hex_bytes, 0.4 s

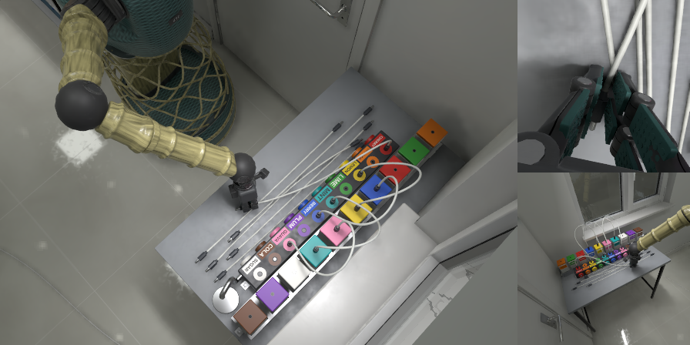R -71 1608 429, 6 98 -20, 30 -21 -93, 14. Base. Camera 1630, -2 95 32, 100 2 0

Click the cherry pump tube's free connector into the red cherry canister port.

83782170D7F5807810FFB800800800
